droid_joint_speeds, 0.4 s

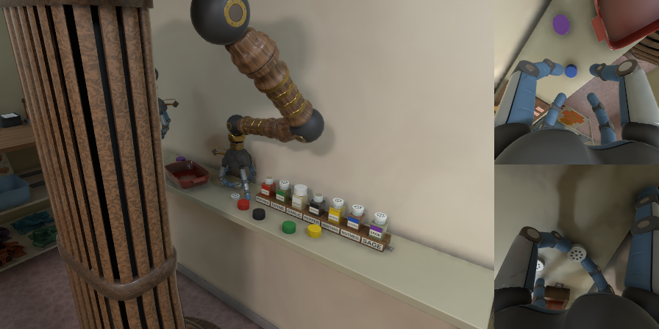R joints 15 47 -99 86 47 -81 107, 523 103 867, 1 0 -100, 87 -49 1, 33, tips 0 -26 162, 132 0 169, 0 27 163, -131 0 168. L joints -75 -55 81 115 54 -97 101, 441 560 1035, 1 0 -100, 0 -100 0, 75, tips 0 47 179, 47 0 179, 0 -47 179, -47 0 179. Torso joints 574. Base. Camera -485 -783 1531, 71 59 -39, 64 -77 1

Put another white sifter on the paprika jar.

[0.10, 0.17, 0.06, 0.39, 0.14, -0.28, 0.07, 0.91, 0.000, 0.000, 0.000, -0.011, 0.000, 0.007, 0.000, 0.000, 0.000, 0.025, 0.000, 0.014, 0.00, 0.00, 0.00, 0.00, 0.00, 0.00, 0.00, 0.62, 0.000, 0.000, 0.000, 0.000, 0.000, 0.000, 0.000, 0.000, 0.000, 0.000, 0.000, 0.000, 0.002, 0.000, 0.000, 0.000]
